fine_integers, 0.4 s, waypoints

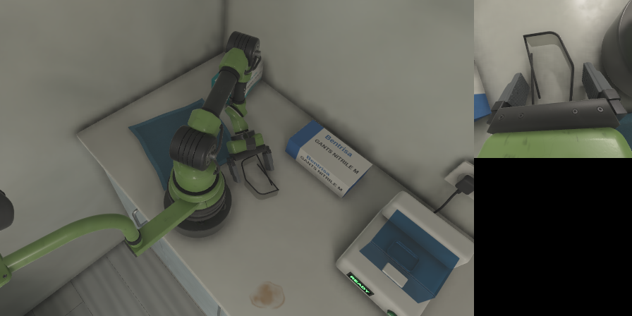R -31 -177 27, -73 26 -64, 33 94 0, 94. Camera -308 221 809, 36 -42 -83, -69 -72 6
-3131,-17740,2744,-3814,-22384,-1812,9400

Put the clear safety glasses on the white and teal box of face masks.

-3084,-17851,3296,-3809,-22382,-1817,6400
